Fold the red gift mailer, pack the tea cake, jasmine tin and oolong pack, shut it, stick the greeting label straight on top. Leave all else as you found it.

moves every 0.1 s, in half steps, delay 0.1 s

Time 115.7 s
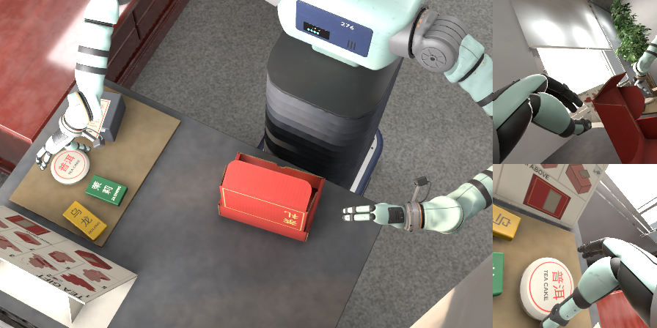C565 R376886433500600500407500462080t513477598i520599600m503602603e419804503 L547848380421558520561573530022t513478605i518444606m504443605e654838420

hold
Ri501508494
Ri501508494
Ri501508494
Ri501508493
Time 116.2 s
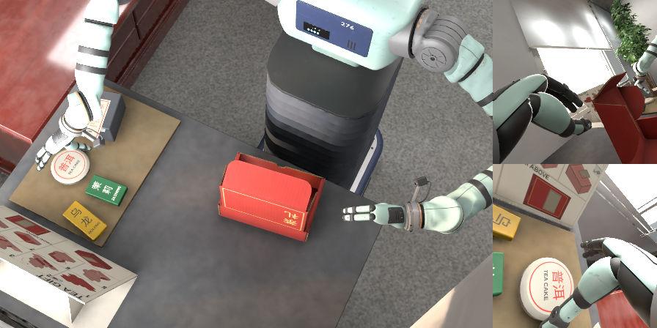C565 R376886433500600500407500462080t514476597i521609593m503603603e419804503 L547848380421558520561573530022t513478605i518444606m504443605e654838420

Ri501507492
hold
R502500500
R502516500i500504496
R500534498
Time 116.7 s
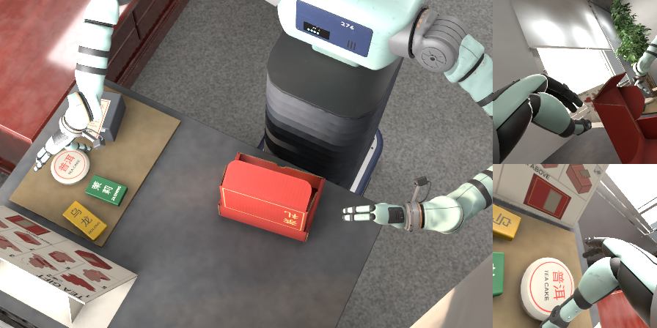C565 R376887433500600500407500462080t514476597i522615588m503603603e419804503 L547848380421558520561573530022t513478605i518444606m504443605e654838420

R500538500
R502534500i500501499
R502530502
R502524502
R500512504
